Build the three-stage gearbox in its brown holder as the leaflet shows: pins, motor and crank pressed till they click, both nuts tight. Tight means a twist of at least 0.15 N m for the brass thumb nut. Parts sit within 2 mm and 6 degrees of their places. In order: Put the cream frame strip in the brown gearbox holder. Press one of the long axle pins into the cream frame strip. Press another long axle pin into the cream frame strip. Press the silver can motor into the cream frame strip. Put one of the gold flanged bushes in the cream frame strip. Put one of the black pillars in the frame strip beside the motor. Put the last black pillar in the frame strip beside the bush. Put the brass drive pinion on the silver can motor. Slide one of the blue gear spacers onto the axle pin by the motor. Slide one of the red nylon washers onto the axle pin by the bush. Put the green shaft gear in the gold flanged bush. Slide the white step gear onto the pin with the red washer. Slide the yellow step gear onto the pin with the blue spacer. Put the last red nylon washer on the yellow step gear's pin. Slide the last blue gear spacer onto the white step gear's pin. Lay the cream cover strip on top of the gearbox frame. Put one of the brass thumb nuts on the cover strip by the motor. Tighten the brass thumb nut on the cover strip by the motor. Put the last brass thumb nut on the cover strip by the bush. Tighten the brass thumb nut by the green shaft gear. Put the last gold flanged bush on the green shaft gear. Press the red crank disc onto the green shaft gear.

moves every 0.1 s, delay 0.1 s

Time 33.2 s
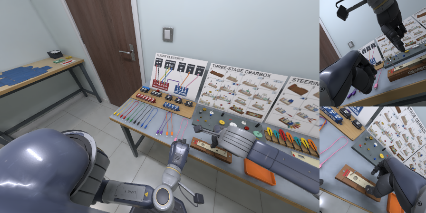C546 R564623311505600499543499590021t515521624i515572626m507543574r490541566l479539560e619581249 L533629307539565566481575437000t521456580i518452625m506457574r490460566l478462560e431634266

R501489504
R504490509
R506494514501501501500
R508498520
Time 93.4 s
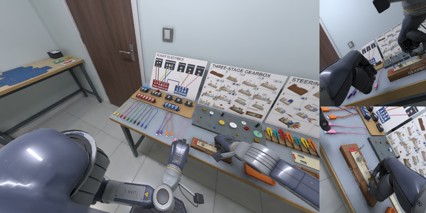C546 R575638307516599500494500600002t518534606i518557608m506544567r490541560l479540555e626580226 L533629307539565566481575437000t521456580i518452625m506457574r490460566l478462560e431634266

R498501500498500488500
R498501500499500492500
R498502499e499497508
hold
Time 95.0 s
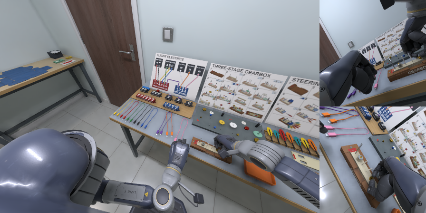C546 R575640307500600497493503600002t517534606i518557608m506544567r490541560l479540555e626581221 L533629307539565566481575437000t521456580i518452625m506457574r490460566l478462560e431634266

hold
R499501499
R499502499
hold
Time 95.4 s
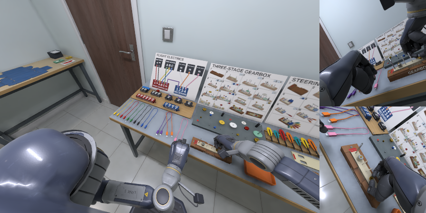C546 R575640307500600497493503600002t517534606i518557608m506544568r490541560l479540555e626581221 L533629307539565566481575437000t521456580i518452625m506457574r490460566l478462560e431634266

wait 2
Rt500501499i500499499
Rt499500500i500499500
Rt500498500i500502500
Rt500496501i500503500
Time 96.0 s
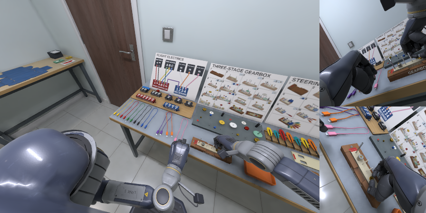C546 R575640307500600497493503600002t517534606i518557608m506544568r490541560l479540555e626581221 L533629307539565566481575437000t521456580i518452625m506457574r490460566l478462560e431634266

Rt500495500i499507500m500500501r500500501l500500501
Rt500496500i499507500m500500502r500500502l500500502
Rm500500505r500499503
Rr500499503l500500502
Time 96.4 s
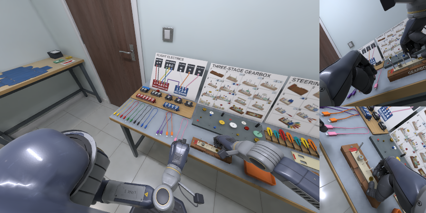C546 R575640307500600497493503600010t517529606i518564608m506544569r490541562l478540556e626581221 L533629307539565566481575437000t521456580i518452625m506457574r490460566l478462560e431634266

Rm500500504r500500502l500500502
Rr500500502
Rr500500502
hold
R499496499l501499501
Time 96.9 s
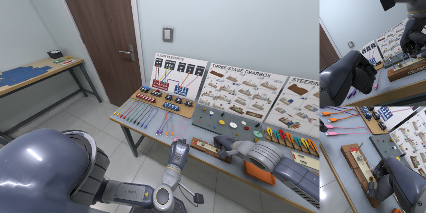C546 R575640307500600497493503600011t517528606i517565608m507543574r490540566l478540558e626581221 L533629307539565566481575437000t521456580i518452625m506457574r490460566l478462560e431634266

R499488499e502490502
R499479500e503485503
R499471500e503481503
R500469501500501500500l500500501
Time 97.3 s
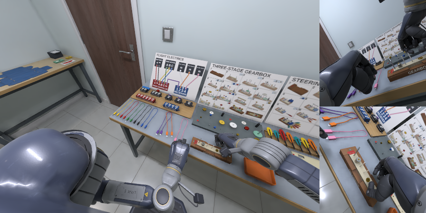C546 R574632307500600497493503600011t517528606i517565608m507543574r490540566l479539559e627576222 L533629307539565566481575437000t521456580i518452625m506457574r490460566l478462560e431634266

R501474503
R504483509500502500500
R509492517501504500500
R514498526501507500500e498498517
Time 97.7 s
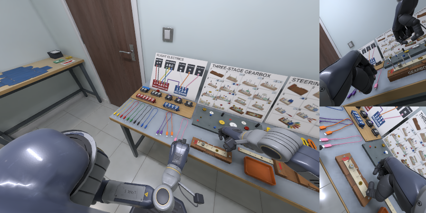C546 R577624311500600497497503600011t517528606i517565608m507543574r490540566l479539560e627572225 L533629307539565566481575437000t521456580i518452625m506457574r490460566l478462560e431634266

R518501535501509500500e497499523
R521502541502510499500e495502527
R523503543502511499500e493503529
R523503544502512499500e491503531
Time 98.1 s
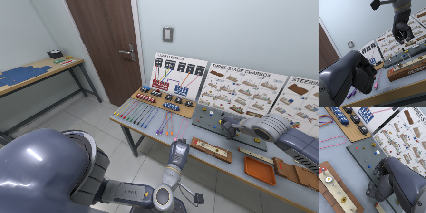C546 R586625328500600498512502599011t517528606i517565608m507543574r490540566l479539560e625572236 L533629307539565566481575437000t521456580i518452625m506457574r490460566l478462560e431634265

R523503545502512499500e489502533
R524503546502512499500e488503531
R524502546502512499500e485503533
R523502544502511499500e483502533
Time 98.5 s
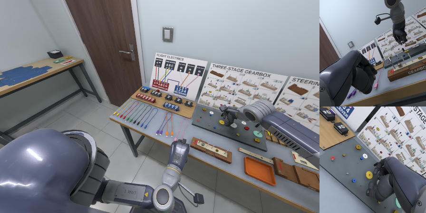C546 R597627348500600500529500596011t517528606i517565608m507543574r490540566l479539560e620573250 L533629307539565566481575437000t521456580i518452625m506457574r490460566l478462560e431634265

R521503540503510499500e483500530
R518504534502509499500
R515505527502508499500
R510508518502505499500
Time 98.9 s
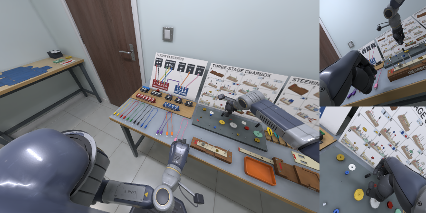C546 R605629364501600502542498591011t517528606i517565608m507543574r490540566l479539560e612573262 L533629307539565566481575437000t521456580i518452625m506457574r490460566l478462560e431634265

R506513510501503499500
R503512505
R500506502
hold
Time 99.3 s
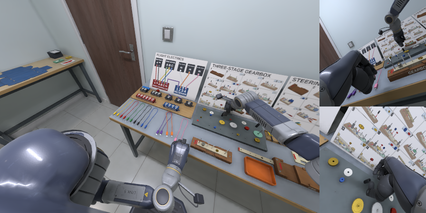C546 R607633367502600503544497590011t517528606i517565608m507543574r490540566l479539560e610576264 L533629307539565566481575437000t521456580i518452625m506457574r490460566l478462560e431634265

hold
hold
R500506498
R500512498
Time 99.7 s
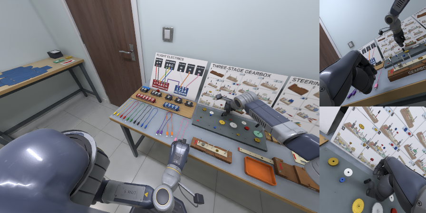C546 R606634367502600503544497590011t517528606i517565608m507543574r490540566l479539560e610576264 L533629307539565566481575437000t521456580i518452625m506457574r490460566l478462560e431634265

R500513498
R499510499
R499507499
R499504499
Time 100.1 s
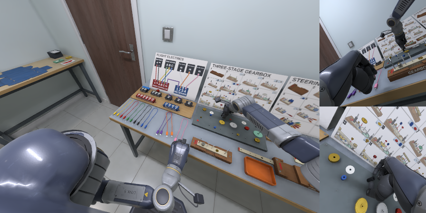C546 R606639367502600503544497590011t517528606i517565608m507543574r490540566l479539560e609579264 L533629307539565566481575437000t521456580i518452625m506457574r490460566l478462560e431634265

hold
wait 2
Rt500505500i500495500
hold
hold
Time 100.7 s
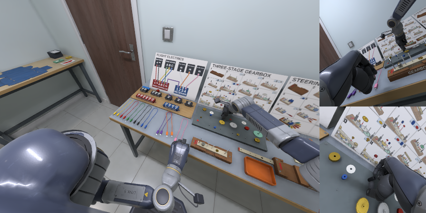C546 R606640367502600503544497590008t517530607i518563608m507543574r490540566l479539560e609579264 L533629307539565566481575437000t521456580i518452625m506457574r490460566l478462560e431634265

Rt500502500i500495500
Ri500495500
Rt500502500
Rt500499500i500499500
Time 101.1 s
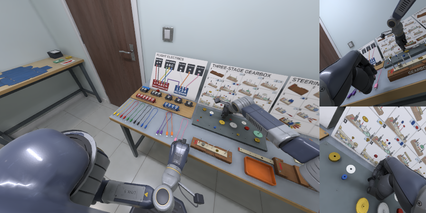C546 R606640367502600503544497590003t517533607i518558608m507543574r490540566l479539560e609579264 L533629307539565566481575437000t521456580i518452625m506457574r490460566l478462560e431634265

Rt501501498i501498498m500500499r500500499l500500499
Rt501502498i501497498m500500497r500500497l500500497
Rl501500497
Rt500503499i500496499m500500497r500500497
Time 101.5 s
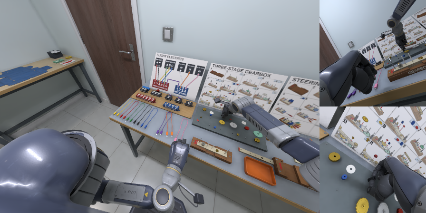C546 R606640367502600503544497590002t518534606i519557607m507544572r490540564l479539558e609579264 L533629307539565566481575437000t521456580i518452625m506457574r490460566l478462560e431634265

Rt500503499m500500497r500500497l501501498
Rm500500497l500500498
Rm500500497r500500497l500500498
Rt500503499m500500497r500500497l500500498
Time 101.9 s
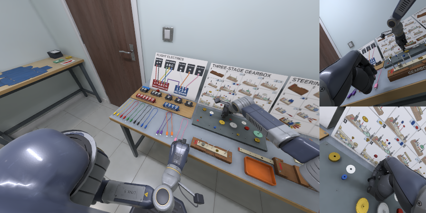C546 R606640367502600503544497590001t518534606i518557608m507544569r490540561l479540555e609579264 L533629307539565566481575437000t521456580i518452625m506457574r490460566l478462560e431634265

R499498499
R499494499i501496498m500501498r500501498l500501498
R500490499e501493500
R500489499e501492501
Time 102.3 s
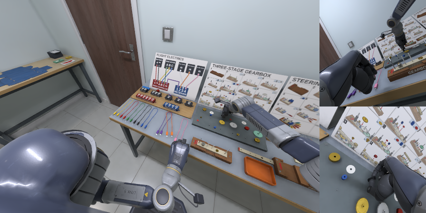C546 R606638367502600503544497590001t518534606i519557608m507544566r490540558l479540553e609578264 L533629307539565566481575437000t521456580i518452625m506457574r490460566l478462560e431634265

R499489499m500500499r499502499l500501499
R499488499
R499484499
R498480498
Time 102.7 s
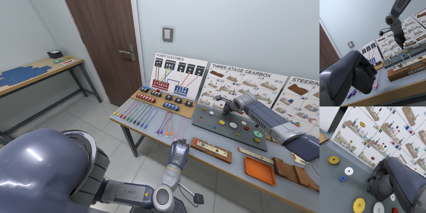C546 R606634367502600503544497590002t518534606i519557608m507544565r490542557l478541552e610575264 L533629307539565566481575437000t521456580i518452625m506457574r490460566l478462560e431634265

R495480495
R490484490
R483490484e508492490
R477493478
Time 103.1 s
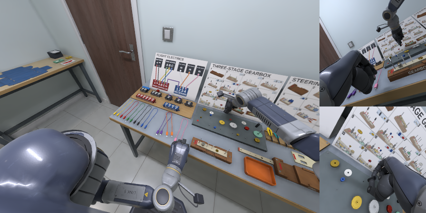C546 R603626364502600503544497590002t518534606i519557608m507544565r490542557l478542552e613572261 L533629307539565566481575437000t521456580i518452625m506457574r490460566l478462560e431634265

R472494473
R468495469
R466495468e507495490
R465495468e505494493
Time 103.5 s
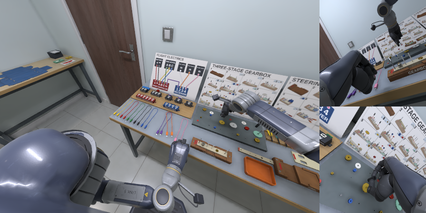C546 R591624352502600503544496590002t518534606i519557608m507544565r490542557l478542552e617570256 L533629307539565566481575437000t521456580i518452625m506457574r490460566l478462560e431634265

R465494468e503495496
R465494468e502498497
R466495467e500498500
R465495468e499497503
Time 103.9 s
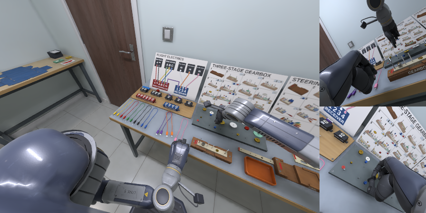C546 R576622338502600504544496590002t518534606i519557608m507544565r490542557l478542552e618569254 L533629307539565566481575437000t521456580i518452625m506457574r490460566l478462560e431634265

R465496468e497498506
R465496468e493499510
R468498470e494500510
R472500474e493501511
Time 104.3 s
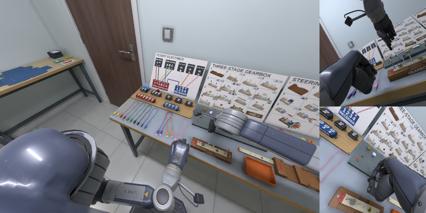C546 R562620324502600503544496590001t518534606i519557608m507544565r490542557l478542552e616569258 L533629307539565566481575437000t521456580i518452625m506457574r490460566l478462560e431634265

R479502480
R486505487
R492506493
hold
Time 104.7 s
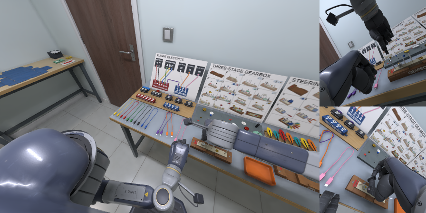C546 R554622317502600503544496590001t518534606i519557608m507544565r490542557l478542552e614570261 L533629307539565566481575437000t521456580i518452625m506457574r490460566l478462560e431634265

hold
hold
R499499499
R499500499501500499500
R499503499501500498500
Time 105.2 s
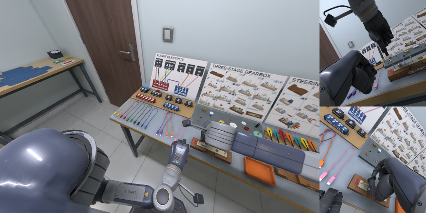C546 R554622317502600503544496590001t518534606i519557608m507544565r490542557l478542552e613570261 L533629307539565566481575437000t521456580i518452625m506457574r490460566l478462560e431634265

R500506499501500498500
R500505499501500498500
R499503499
R499502499
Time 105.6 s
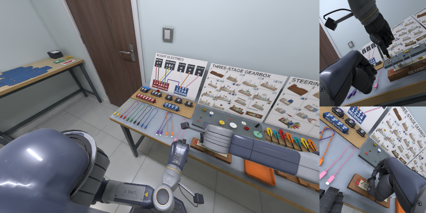C546 R554625317505600504544494590001t518534606i519557608m507544565r490542557l478542552e613571262 L533629307539565566481575437000t521456580i518452625m506457574r490460566l478462560e431634265

hold
R500500499
hold
hold
R499505499
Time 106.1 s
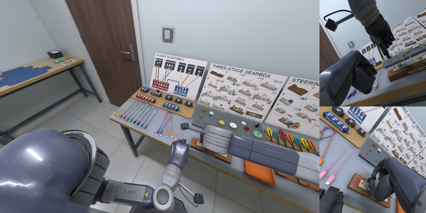C546 R554625317505600504544494590001t518534606i519557608m507544565r490542557l478542552e613571262 L533629307539565566481575437000t521456580i518452625m506457574r490460566l478462560e431634265

R499510499
R499513499e500505500
R500513499e499505500
R500513499e499505500
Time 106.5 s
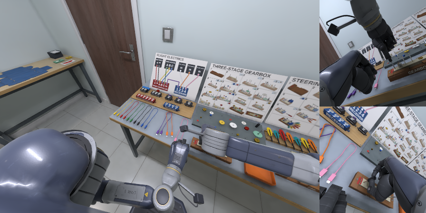C546 R554630316505600504544494590002t518534606i519557608m507544565r490542557l478542552e612573262 L533629307539565566481575437000t521456580i518452625m506457574r490460566l478462560e431634265

R500514499
R499513500
R500511500
R499508499
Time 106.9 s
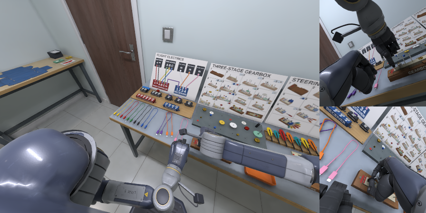C546 R554636317505600504544494590001t518534606i519557608m507544565r490542557l478542552e612576262 L533629307539565566481575437000t521456580i518452625m506457574r490460566l478462560e431634265

R500505499
hold
hold
hold
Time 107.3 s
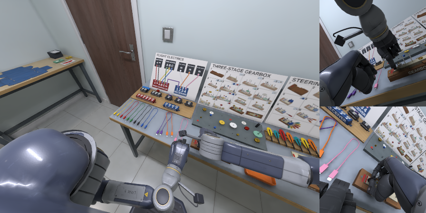C546 R554637317505600504544494590001t518534606i519557608m507544565r490542557l478542552e612577262 L533629307539565566481575437000t521456580i518452625m506457574r490460566l478462560e431634265

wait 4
R500501500t500501500i500498499
Rt500500499i500499500
Rt500498500i500502500
R500500499t500497501i500503500
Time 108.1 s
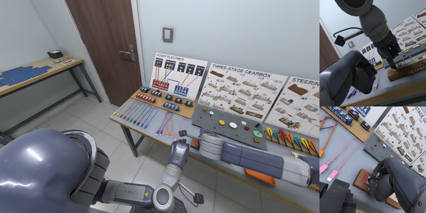C546 R554637317505600504544494590002t518534606i519557608m507544565r490542557l478542552e612577262 L533629307539565566481575437000t521456580i518452625m506457574r490460566l478462560e431634266

Rt500496500i500504500
Rt500494500i499507500m500500502r500500502l500500502
Rt500497500i499506500m500499505l500498504
Rm500499507r500498506l500499503
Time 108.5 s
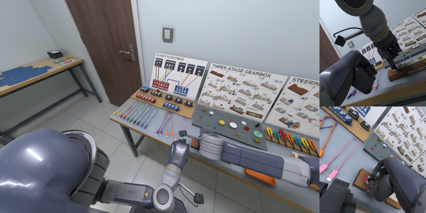C546 R554637317505600504544494589010t518528606i518563608m507544565r490542558l478541553e612577261 L533629307539565566481575437000t521456580i518452625m506457574r490460566l478462560e431634265

Rm500500506l501498504
Rm500500505r500500504l501499504
Rr500500502
Rr500500502
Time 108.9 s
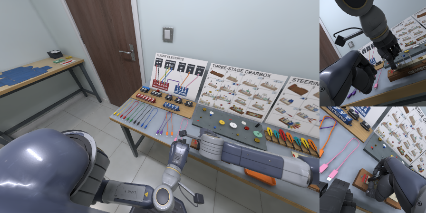C546 R554637317505600504544494590011t518528607i518565608m507544573r490541564l479539558e612577262 L533629307539565566481575437000t521456580i518452625m506457574r490460566l478462560e431634265

hold
Rr500500502l500500501
R499495499
R499488499
R499480499e502488501
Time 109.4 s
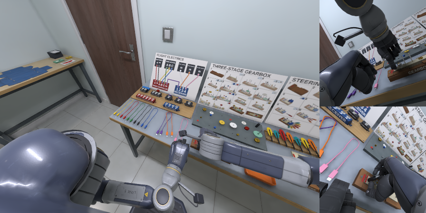C546 R554636317505600504544494589011t518528607i518565608m507543574r490541566l478539560e612576262 L533629307539565566481575437000t521456580i518452625m506457574r490460566l478462560e431634265

R500473500e502485501
R503474501e504486498
R509482502e508491492
R519490504e510493486
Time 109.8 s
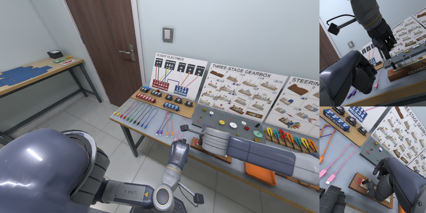C546 R555626317505600504544494590011t518528607i518565608m507543574r490541566l478539560e614571261 L533629307539565566481575437000t521456580i518452625m506457574r490460566l478462560e431634265

R529497507e516495477
R537501511500500501500e518497471
R544502513e517499468
R549502514e515499468
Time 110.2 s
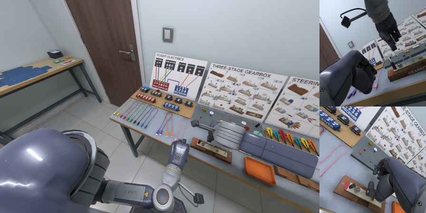C546 R568625321504600504544495590011t518528607i518565608m507543574r490541566l478539560e621569249 L533629307539565566481575437000t521456580i518452625m506457574r490460566l478462560e431634265

R550501514e513498470
R550502514e509498476
R550501514500500501500e507498479
R550501514e505500483
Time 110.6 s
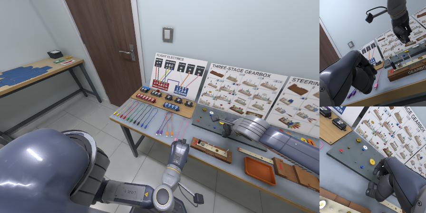C546 R590626328504600504544495590011t518528607i518565608m507543574r490541566l478539560e625568238 L533629307539565566481575437000t521456580i518452625m506457574r490460566l478462560e431634266

R550501514e503502488
R549502514e502502492
R549502514e501501496
R549501515e500501500
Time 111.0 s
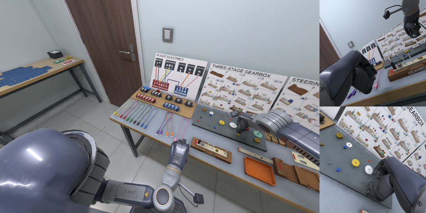C546 R612627334503600503544496590011t518528607i518565608m507543574r490541566l478539560e626569234 L533629307539565566481575437000t521456580i518452625m506457574r490460566l478462560e431634266

R550501515500500500500
R549501514
R547502514
R542502512501500500500
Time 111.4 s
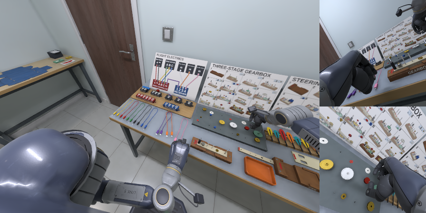C546 R634628341502600503544497590011t518528607i518565608m507543574r490541566l478539560e625571238 L533629307539565566481575437000t521456580i518452625m506457574r490460566l478462560e431634265

R535504510
R525508507500500500500e494506513
R515513504e495506511
R506512502
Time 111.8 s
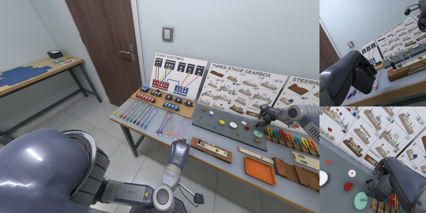C546 R648630345501600503544497590011t518528607i518565608m507543574r490541566l478539560e623574242 L533629307539565566481575437000t521456580i518452625m506457574r490460566l478462560e430634265

R501506500
hold
hold
hold
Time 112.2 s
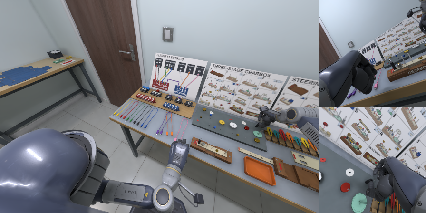C546 R650634345501600503544497590011t518528607i518565608m507543574r490541566l478539560e622575244 L533629307539565566481575437000t521456580i518452625m506457574r490460566l478462560e430634265

hold
hold
R498498500
hold
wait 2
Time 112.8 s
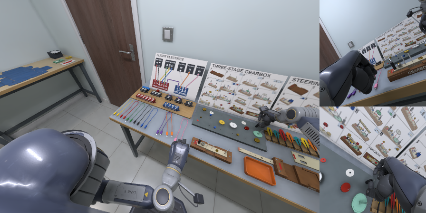C546 R649634346501600503544497590011t518528607i518565608m507543574r490541566l478539560e622575244 L533629307539565566481575437000t521456580i518452625m506457574r490460566l478462560e431634265

R501502499500493500500
R503505498500486500500
R503507498500484500500
R501508499501485500500
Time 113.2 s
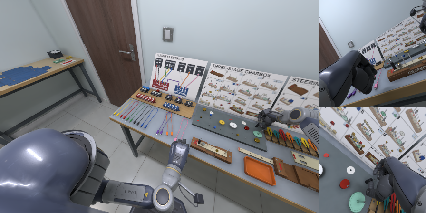C546 R651636345501600503529497596011t518528607i518565608m507543574r490541566l478539560e621579244 L533629307539565566481575437000t521456580i518452625m506457574r490460566l478462560e430634265

R499509499501490500500
R498508499500496500500
R499506500
R499503500
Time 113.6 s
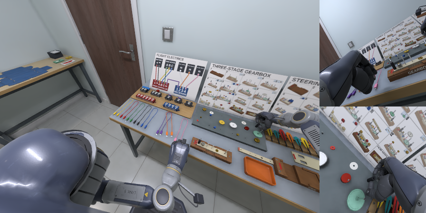C546 R651640345500600503520497598011t518528607i518565608m507543574r490541566l478539560e620582245 L533629307539565566481575437000t521456580i518452625m506457574r490460566l478462560e431634265

R499501499
hold
R499499499
hold
Rt499504500i500496500
Rt499505500i500495500
